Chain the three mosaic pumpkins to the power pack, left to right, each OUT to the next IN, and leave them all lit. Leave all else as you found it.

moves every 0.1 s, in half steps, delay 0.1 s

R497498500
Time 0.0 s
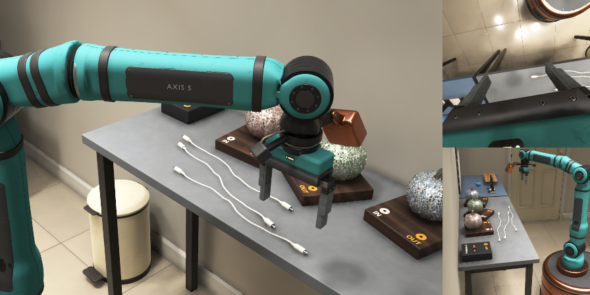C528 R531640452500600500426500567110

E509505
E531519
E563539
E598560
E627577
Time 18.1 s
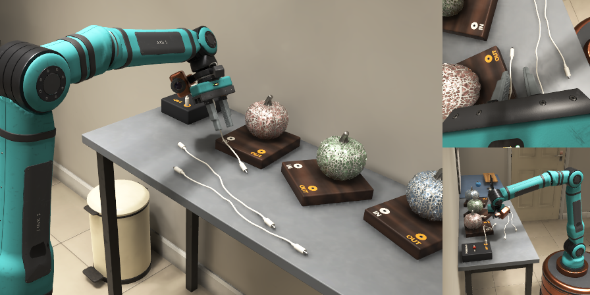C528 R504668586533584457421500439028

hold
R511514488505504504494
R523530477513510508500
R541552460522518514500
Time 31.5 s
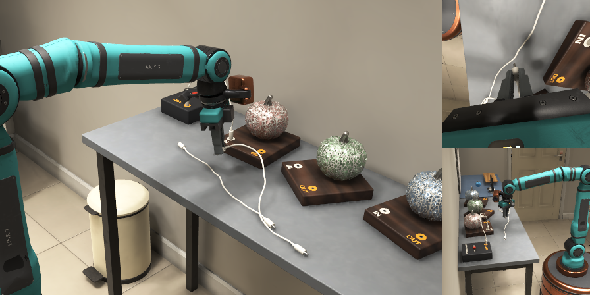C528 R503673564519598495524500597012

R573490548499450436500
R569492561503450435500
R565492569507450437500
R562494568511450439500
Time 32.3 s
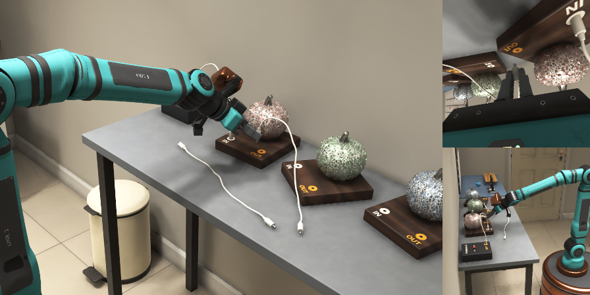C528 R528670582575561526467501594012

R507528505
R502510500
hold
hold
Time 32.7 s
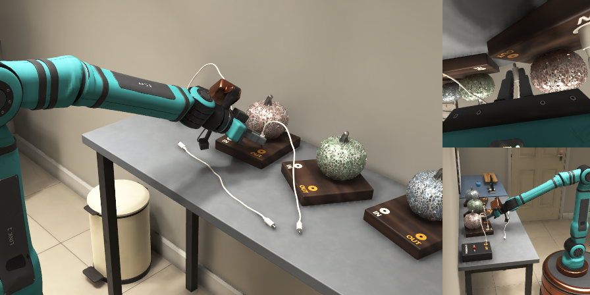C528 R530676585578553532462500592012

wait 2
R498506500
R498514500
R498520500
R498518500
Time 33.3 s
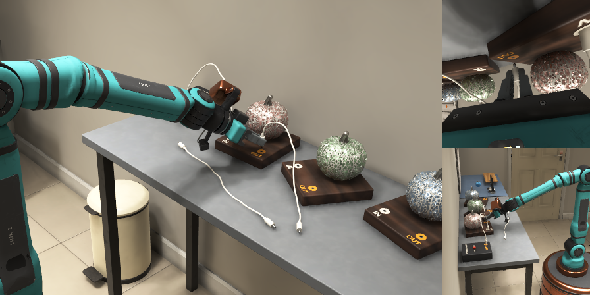C528 R530677585578554532462500593012

R498516500
R498514500
R498514498
R498516498
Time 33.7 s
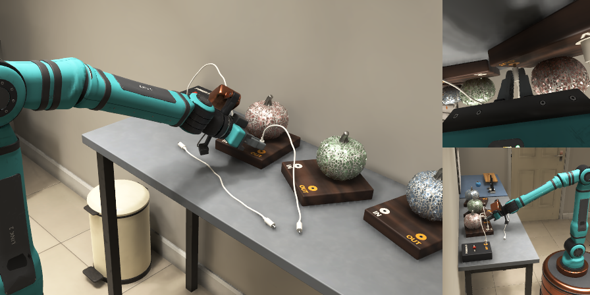C528 R530680585578553532462500593012

R498520498
R498518500
R498518500
R498516500
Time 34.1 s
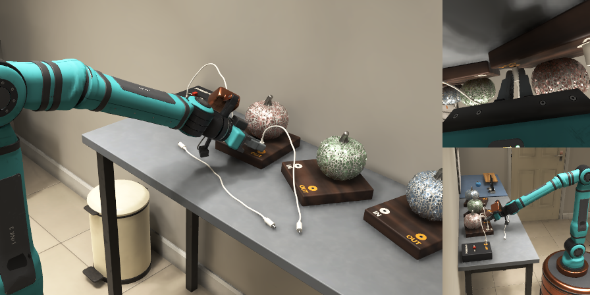C528 R530681585579552532462500592012

R498504500
R498496500
hold
hold
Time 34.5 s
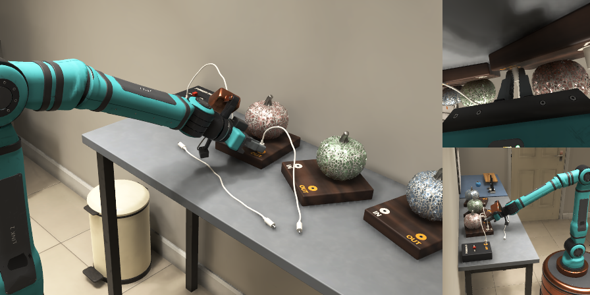C528 R531682585579553532462500593012

hold
R498494500500498500516
hold
hold
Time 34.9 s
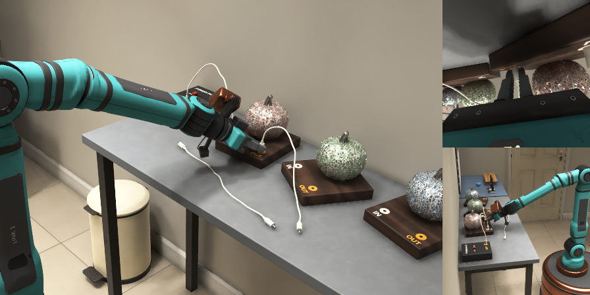C528 R531682585578554532462501593014

R498498498
R493498495
R470490486
R448482474500500502500
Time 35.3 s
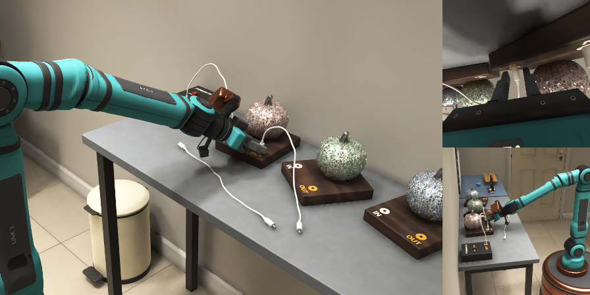C528 R530681585578554532461500592028

R448476464497496507500
R462478456493490513500
R478480455492484519500
R485478454492482521500
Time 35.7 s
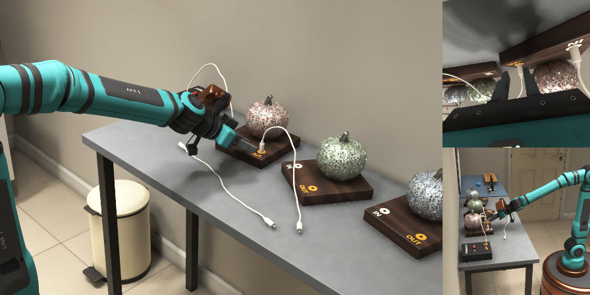C528 R522678579574558533458501591028

R490478455489482522500
R495478453486480521500
R501480452485478523500
R501478452485478525500
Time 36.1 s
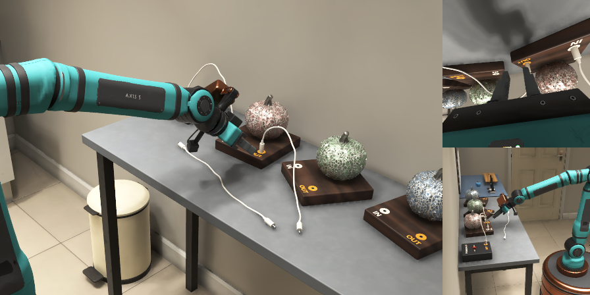C528 R521675571562569537449501586028

R503476444481474527500
R504470427471466535500
R507464407463456542500
R510462399456450545500
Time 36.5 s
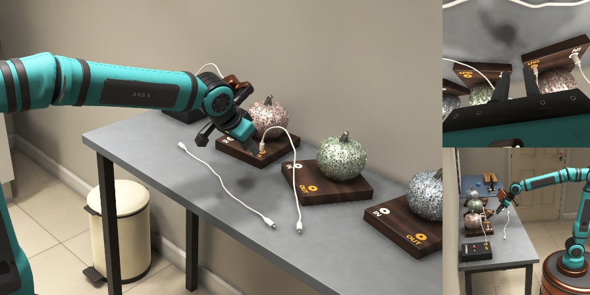C528 R522670560543583536435501576028

R516468398451450542500
R523476403447450539500
R529484405444450536500
R535494411440450532500
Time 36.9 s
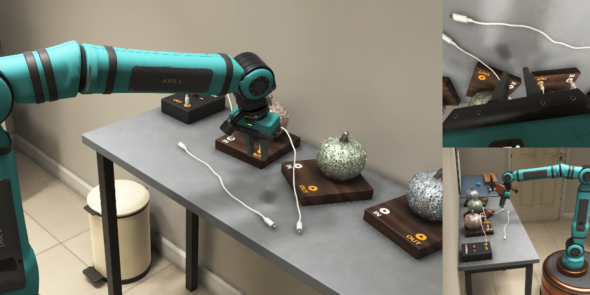C528 R525665543512598518415501552028

R541500417438450526500
R544506422435452521500
R547508427433452516500
R548510428434452511500
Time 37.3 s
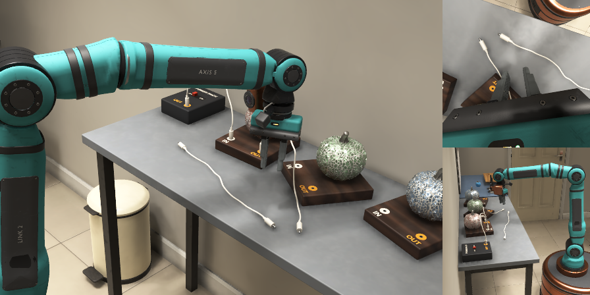C528 R532666529496599484403500524028

R544508435439454505500
R536506446448462501500
R524504462462474499500
R514500480477486498500
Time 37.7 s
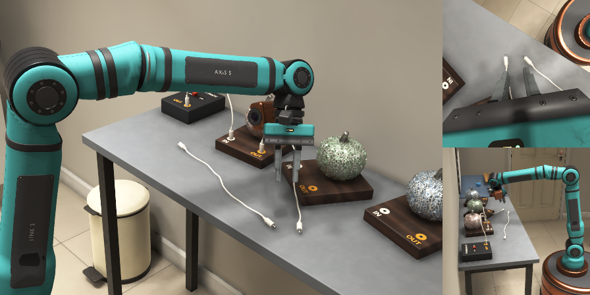C528 R539667518500587452400500499028

hold
hold
hold
R508524490500506500500
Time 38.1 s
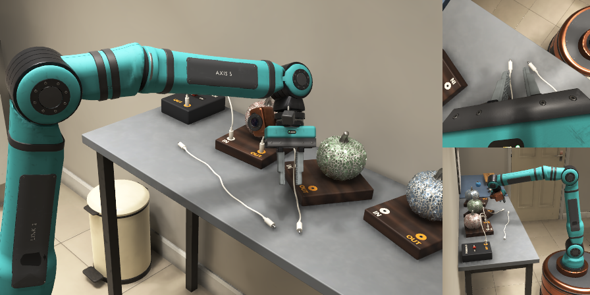C528 R541668517503584446400500495028

R517550479500514500500
R527580467500522500500
R532590462500524500500
R525582466500520500500
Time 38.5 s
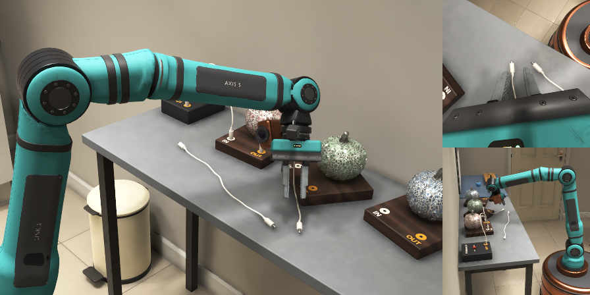C528 R543675514499584446400500501028

R515566475500514500500
R504548482
R498536487
R499522494500500498500
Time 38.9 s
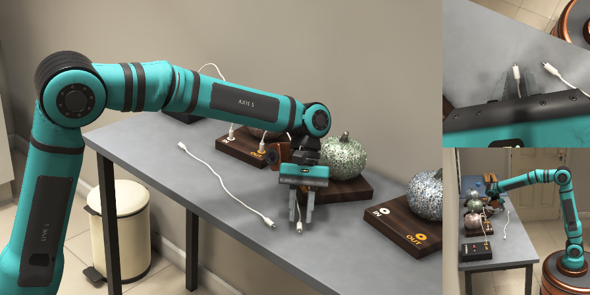C528 R547689509493584446401499512028

R498510498
hold
hold
R496498499500500500473
hold
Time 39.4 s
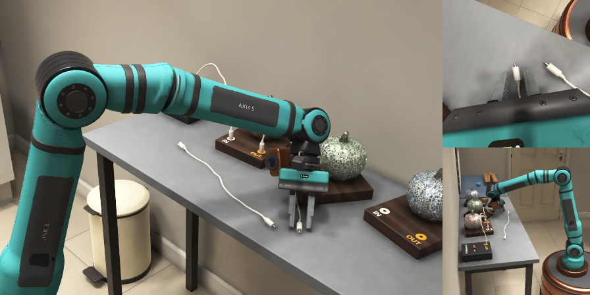C528 R547691508494584446401500511027

hold
hold
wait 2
R498484500504502499500
R498460500515506497500
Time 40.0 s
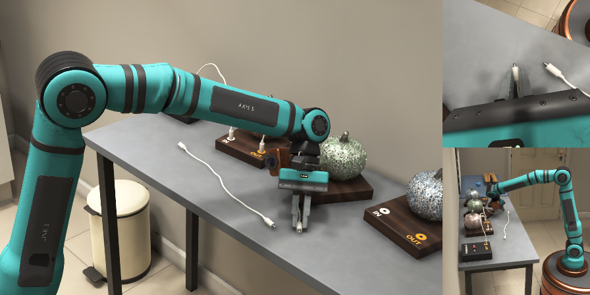C528 R547691508494584446401500511012

R500426510530512494500
R500400531549518491500
R502390556562524487500
R505396580570526484500
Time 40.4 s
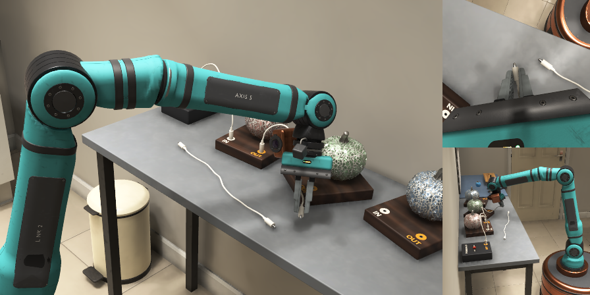C528 R547679511493593464402500519012

R507404592574528479500
R508410601574528475500
R507422604574528473500
R507436607572528468500
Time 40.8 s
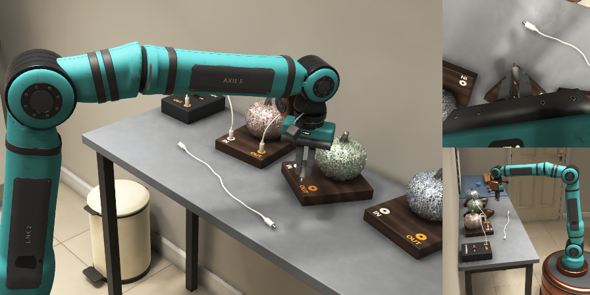C528 R549663527503600506407501536012

R507464610571530466500
R507486613568532462500
R506512617568534460500
R506530620563536456500
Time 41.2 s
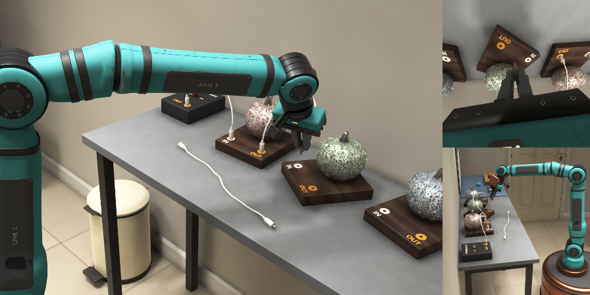C528 R551657546526587542414500552012

R504548609558532457500
R504564591546526462500
R507576560532518472500
R507580535518512483500
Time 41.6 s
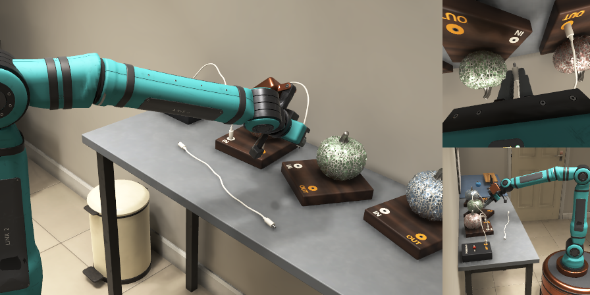C528 R552665564553560560425500566012

R504566515509506491500
R500536503
R498512499
hold
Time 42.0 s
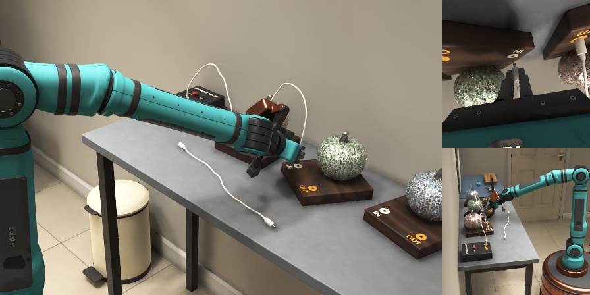C528 R553676567559553561428500569012

hold
hold
R497504501
R499512502
R499518502
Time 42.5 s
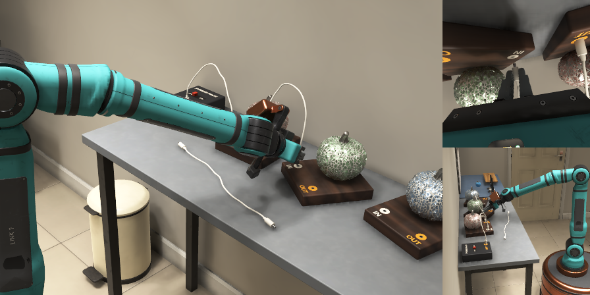C528 R553676567558554561428500569012

R499518502
R498516499
R498514499
R498514499
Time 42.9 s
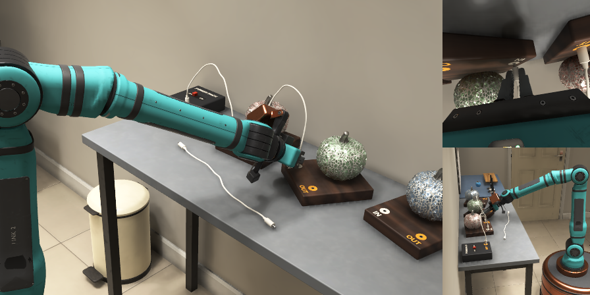C528 R553679567558554561428500569012

R497516501
R497518501
R497518501
hold
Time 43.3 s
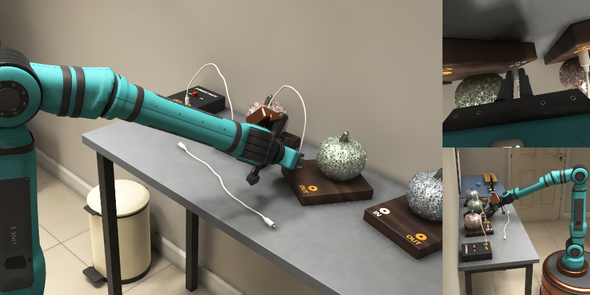C528 R553681567559552561428501569012

hold
R497502501
R497496501
hold
hold
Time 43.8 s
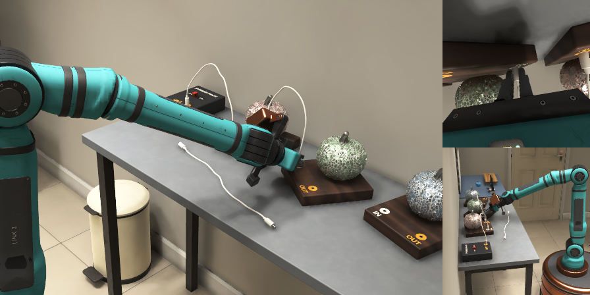C528 R553681567559553561428501569012

hold
R497494501500500500516
hold
hold
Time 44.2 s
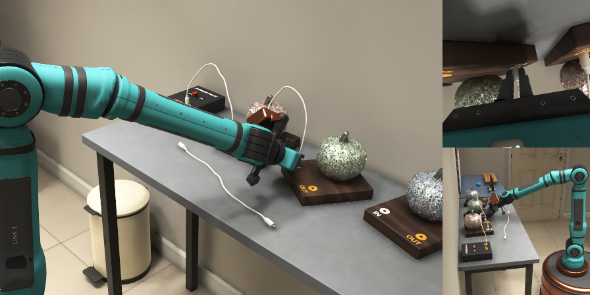C528 R553681567559554561428501569014

hold
R493498495
R480492479
R461484461499496502500
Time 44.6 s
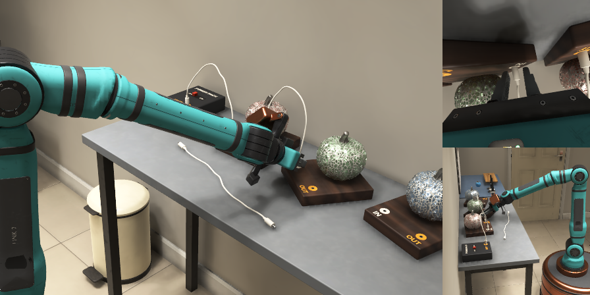C528 R553681567559554561428500569028

R448476445492488509500
R444476440481478516500
R453484442467466526500
R461490445457458530500
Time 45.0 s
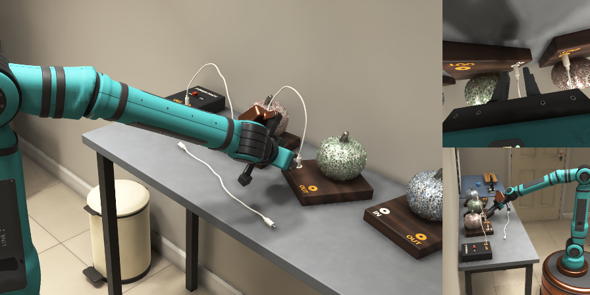C528 R545678558550560562422500563028

R467494449449454530500
R470494450447454528500
R469490452445452524500
R469490452444452522500
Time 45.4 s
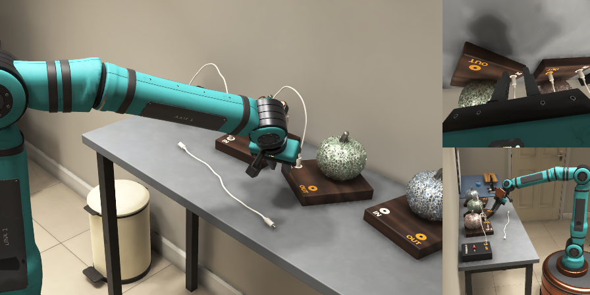C528 R539677550523583551408501540028

R469490452441452517500
R469490453441452513500
R469490453441452508500
R469490452442452505500
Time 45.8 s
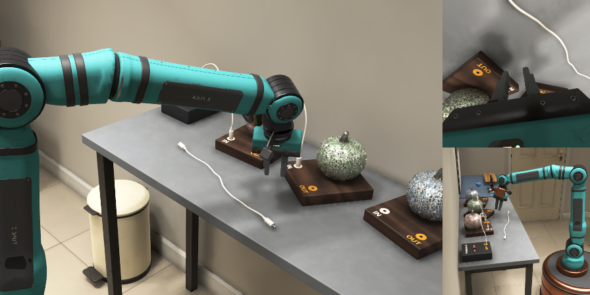C528 R534676541504597523401501512028

R469488454442452499500
R470488452440452495500
R470488455441452490500
R471488455440452487500
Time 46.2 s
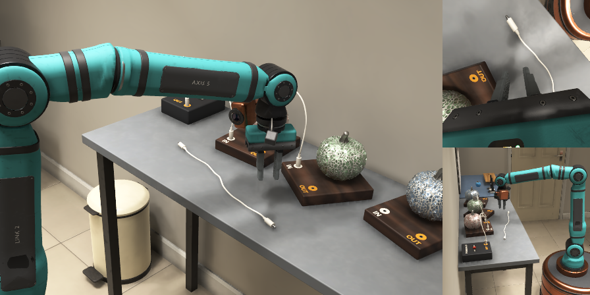C528 R529674533503599490401501483028

R470488455443454482500
R472488456449456481500
R477490464458462481500
R482492473468472485500
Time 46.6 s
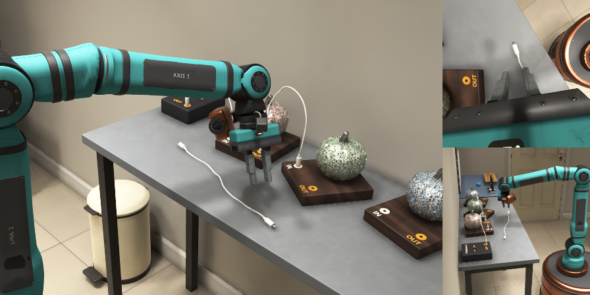C528 R525672525520590461410501456028

R490494485482484492500
hold
hold
hold
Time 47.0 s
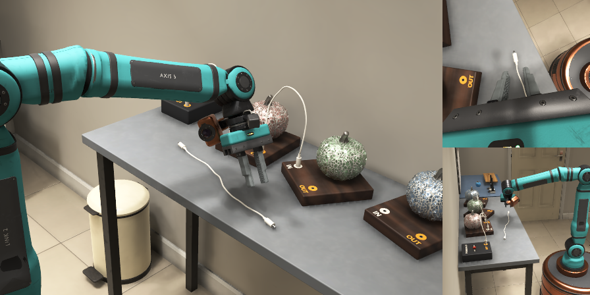C528 R523672523528584454415500448028

R508520485
R518542469499498498500
R529564454
R532570449
R526564457500498500500
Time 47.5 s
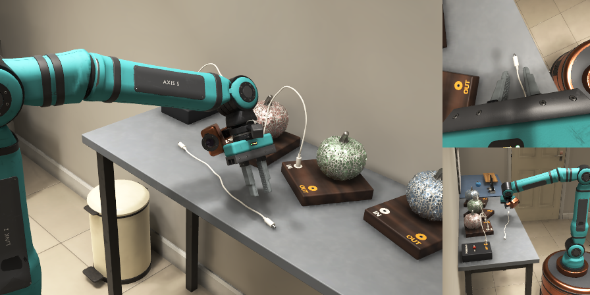C528 R526678518529584454415500447028

R518552469
R509540482
R504532489
R501522494
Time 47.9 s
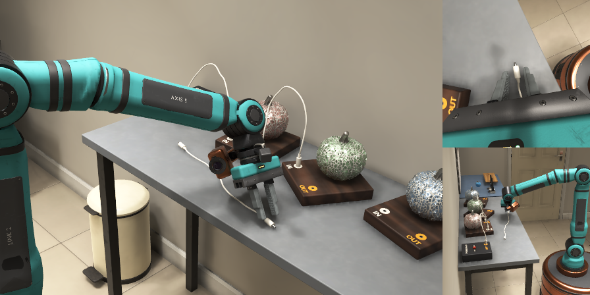C528 R530687513529584454416500446028

hold
hold
R500500500500500500472
hold
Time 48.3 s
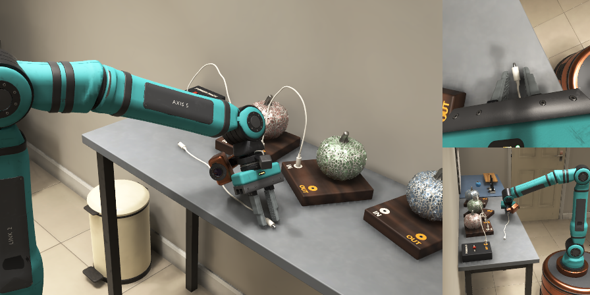C528 R530691512529584454416500446028

hold
R496500498
R496496498503502500500
R496474498509504505500
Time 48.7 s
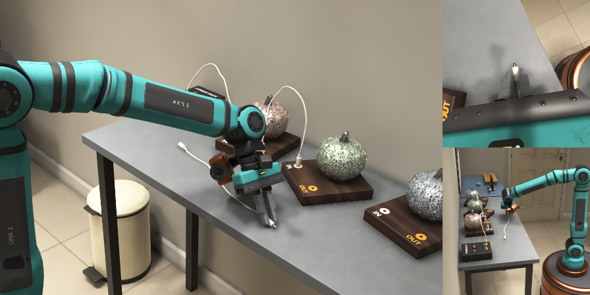C528 R531691512529584454416500446011

R502448496519510510500
R524426488534516519500
R554422477547524526500
R589440465556528529500
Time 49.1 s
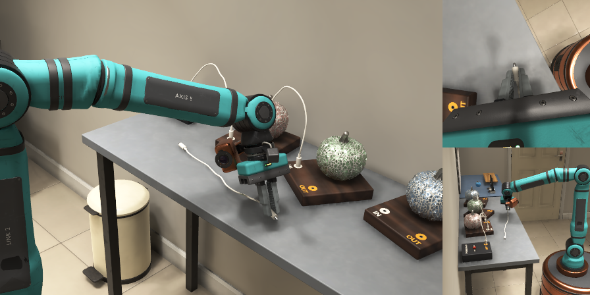C528 R532683511520591464412500452011

R613458454560530527500
R625474447563530524500
R629476447565530520500
R630478454567530516500
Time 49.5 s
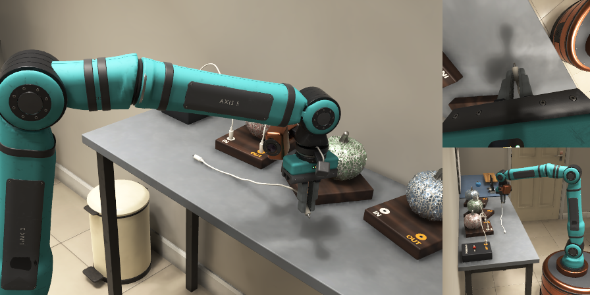C528 R552676503500600498405499468011

R629478466569532514500
R622482492571532511500
R617484519572532509500
R607486551573534505500
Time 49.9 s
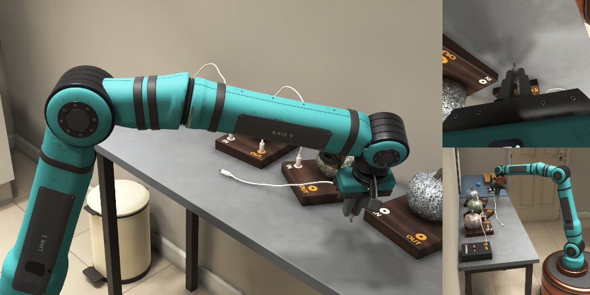C528 R574672498495592539401500487011

R601488574573534501500
R592492584570532498500
R580498580563528495500
R554516563547520497500
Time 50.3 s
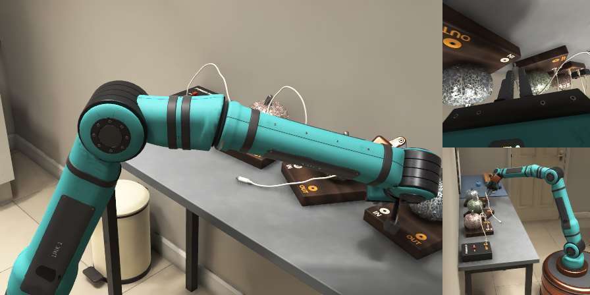C528 R592671510504568573400500506011

R526532544530512497500
R506530525
R498516513
hold
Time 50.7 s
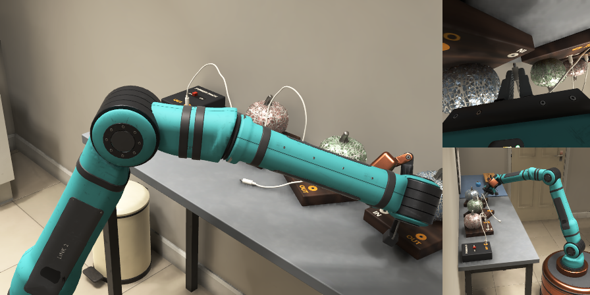C528 R598675517511553584401500513011

hold
hold
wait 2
R496506501
R496514501
